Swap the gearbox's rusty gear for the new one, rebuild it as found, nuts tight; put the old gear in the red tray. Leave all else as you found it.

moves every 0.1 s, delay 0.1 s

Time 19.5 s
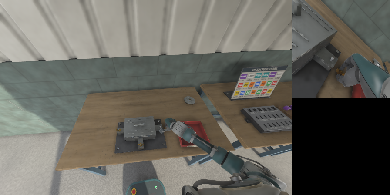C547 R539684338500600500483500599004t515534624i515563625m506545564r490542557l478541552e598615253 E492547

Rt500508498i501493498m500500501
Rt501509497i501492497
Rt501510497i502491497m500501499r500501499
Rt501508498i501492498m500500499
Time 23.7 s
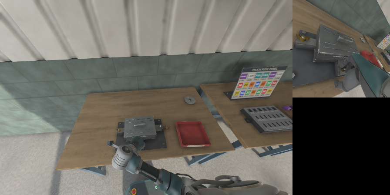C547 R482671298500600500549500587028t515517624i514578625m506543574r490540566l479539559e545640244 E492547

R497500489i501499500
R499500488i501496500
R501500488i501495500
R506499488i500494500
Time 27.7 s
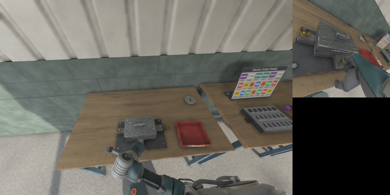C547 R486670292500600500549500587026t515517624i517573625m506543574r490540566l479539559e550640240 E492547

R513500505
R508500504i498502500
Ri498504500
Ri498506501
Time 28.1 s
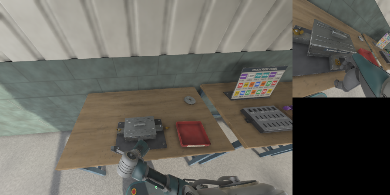C547 R489670293500600500549500587024t515517624i516570624m506543574r490540566l479539559e553640240 E492547

Ri499507501
Ri499507501
R501500502i499506500
R504500508i499506500e504499507
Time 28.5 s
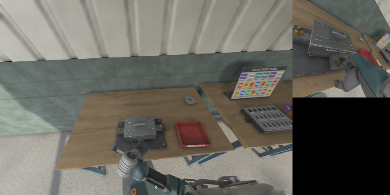C547 R489670293500600500549500587026t515517624i515574625m506543574r490540566l479539559e553640240 E492547

R504500514e504499511
R499500517i500506500
R491500515
R485500510
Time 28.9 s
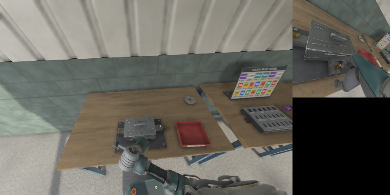C547 R489670299500600500549500587028t515517624i514578625m506543574r490540566l479539559e551640244 E492547

R483499504
R483499498i501500501
R484499493i501498501
R487500487i502496500
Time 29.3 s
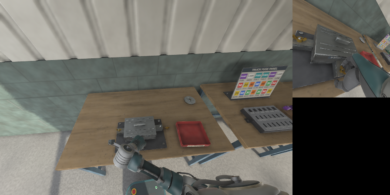C547 R483669300500600500549500587031t515517624i514583626m506543574r490540566l479539559e545640245 E492547

R491500483i502493500
R498500481i501492500
R505500482i501491500e510499492
R512500487i500498499e515499494
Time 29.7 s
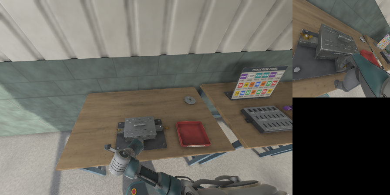C547 R482670293500600500549500587027t515517624i516576626m506543574r490540566l479539559e546640242 E492547

R515500494e516499496
R516500499
R513500504i499501500
R510500508
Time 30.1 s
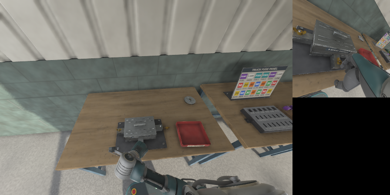C547 R488670292500600500549500587027t515517624i515576625m506543574r490540566l479539559e552640241 E492547

R506500511
R502500512
R498500511
R494500509
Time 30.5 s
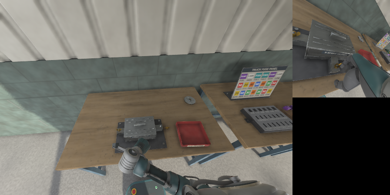C547 R490670297500600500549500587027t515517624i515576625m506543574r490540566l479539559e553639243 E492547

R492500508
R491500506
R490500503
R489500501
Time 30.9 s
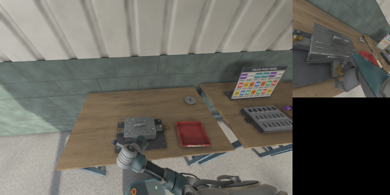C547 R486670300500600500549500587028t515517624i515577625m506543574r490540566l479539559e549640245 E492547

R490499499
R494499499
R498500499
hold
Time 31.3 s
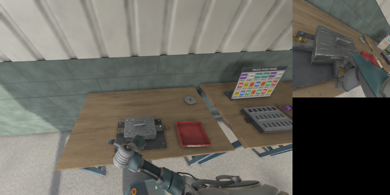C547 R484670300500600500549500587028t515517624i515576625m506543574r490540566l479539559e547640245 E492547

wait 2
R502502503t500501500i500499500
R506504506t500505500i500496500e507499505
R511505505i500496500e513498503
R514505502i500496500
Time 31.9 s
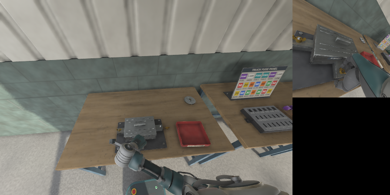C547 R486671302500600500549500587024t515520624i515574625m506543574r490540566l479539559e550640246 E492547

R510503500t500504500i500496500
Ri500496500
Rt500504500i500496500
R499500499t500504500i500496500
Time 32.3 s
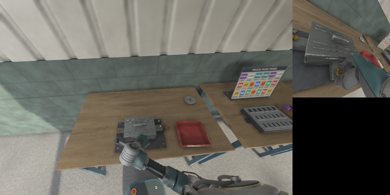C547 R489672303500600500549500587017t515524624i515570625m506543574r490540566l479539559e552639246 E492547

Rt500504500i500496500
Rt500504500i500496500
Rt499504500i500496500
Rt499504500i500496500
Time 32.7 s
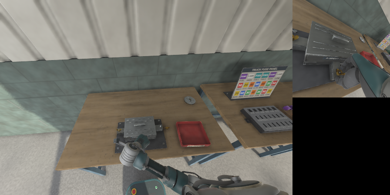C547 R490672303500600500549500587011t516529624i515565625m506543574r490540566l479539559e552639246 E492547

Rt499504500i500496500
Rt500504500i500495500
Rt500504500i500501500
Rt500501499i500497499
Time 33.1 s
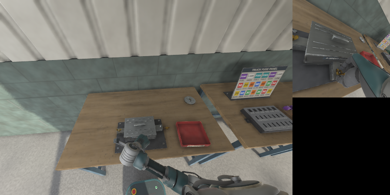C547 R490672303500600500549500587005t515533625i515563626m506543574r490540566l479539559e552639246 E492547

Rt501505498i501493498m500500499r500500499
Rt501509497i502488497m500500497r500500497l500500498
R499497499t501511497i502487496l501500497
R499493499t501511497m500500497r500500497
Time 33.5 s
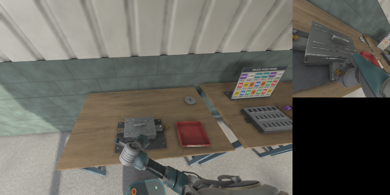C547 R490672303500600500549500587004t515534624i515561625m507544572r490540564l479539558e552639246 E492547

R498486499t502512497i502487496m500500497r500500497l501501497
R500480499m500500497
R510480500t502512496m500500497r500500497l500500498
R523484501m500500497r500501497l500500498e512500487
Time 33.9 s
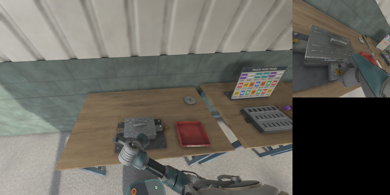C547 R490666303500600500549500587003t515534624i516560625m507544569r490540561l479540555e552639247 E492547

R539494502m500500497l500500498e520499471
R549503503t501512496m500500497r500501498l500501498e534494471
R551514503e544488479
R545523503m500501497r500501498l500501499e543486484
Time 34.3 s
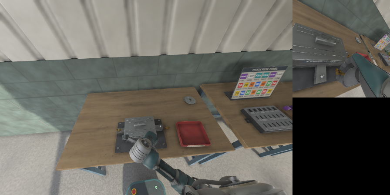C547 R510666305500600500549500587003t515534624i515561625m507544565r490541558l479540552e565637236 E492547

R526534502e527490488
R508538500e510495492
R499528499r499501499l500501499
R498514499
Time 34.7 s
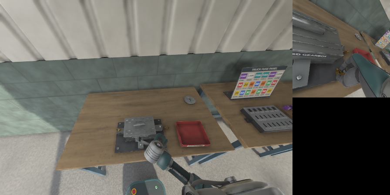C547 R517679305500600500549500587003t515534624i515561625m507545563r490542556l478541552e572634232 E492547

R499507499
R499506499
hold
R499502499
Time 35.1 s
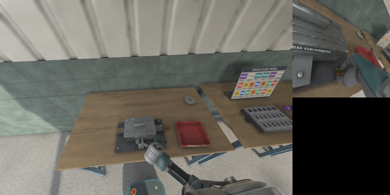C547 R517682305500600500549500587003t515534624i516560625m507545563r490542556l478542551e572634232 E492547

hold
hold
Rt501506498i501494498
R499503500t500499500i500499500
Ri500501500
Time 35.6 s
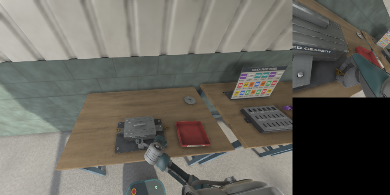C547 R517682305500600500549500587004t515533624i516560625m507545563r490542556l478542551e572634232 E492547

Rt500499500i500502500
Rt500498500i499503500
R499501499t500497500i499504500
R499493499t501490500i500510500m500499504r500500503l500499503
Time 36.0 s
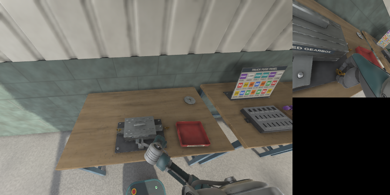C547 R517682305500600500549500587007t515532624i515562625m507545563r490542556l478542551e572634232 E492547

R499482499t501482500i500518500r500499504
R499466500t500487500i500512500m500499508r500498507l501498506
R496455500t500494500i500505500m500499507e498502511
R487452502500499499500m499500506r500500504l500500503e488505519
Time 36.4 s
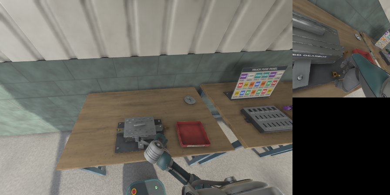C547 R517669305500600500549500587029t515517624i515577625m507543570r490540562l478539557e571634234 E492547

R477455505499497499500r500500502l500500502e476509526
R465464509499495498500m500500502r500500502e459512524
R456474511499494497500m500500501e447512521
R450484512499493497500r500500502l501500501
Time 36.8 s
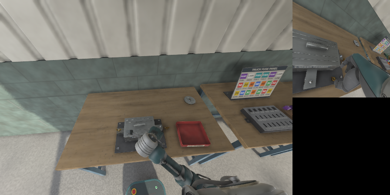C547 R503653309503600499543500590028t515517624i515577625m506543574r490540565l478539558e555639244 E492547

R448492512499493497500
R448499513499493497500
R447503513499493497500
R447506513499492497500e466492528
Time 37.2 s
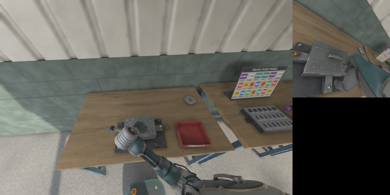C547 R482651315508600498533499594028t515517624i515577625m506543574r490541566l479539559e535639254 E492547

R447509512499492498500e475487539
R448513512499493498500e479483544
R449515512499493498500e477479542
R451518512499493498500e475477538
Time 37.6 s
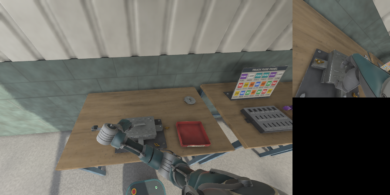C547 R459656320513599498523499597028t515517624i515577625m506543574r490541566l479539559e524632271 E492547

R454520511499494499500e474476533
R464521508499495499500e478480524
R476519505e485485515
R489512502500498501500e493493507
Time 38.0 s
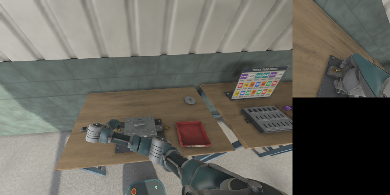C547 R444665324516599497516500599028t515517624i515577625m506543574r490541566l479539559e515623282 E492547

R497503500500499501500e499498503
hold
hold
hold
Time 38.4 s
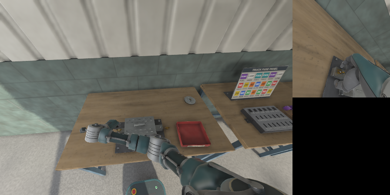C547 R443666324515599498515500599028t515517624i515577625m506543574r490541566l479539559e514622283 E492547

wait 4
R501500499
hold
hold
hold
R502503499
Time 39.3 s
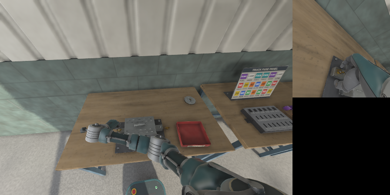C547 R443666324515599498515500599028t515517624i515577625m506543574r490541566l479539559e515623283 E492547

R504507499e505498505
R504511499e505496508
R502512499e503495508
R498509495e499496506
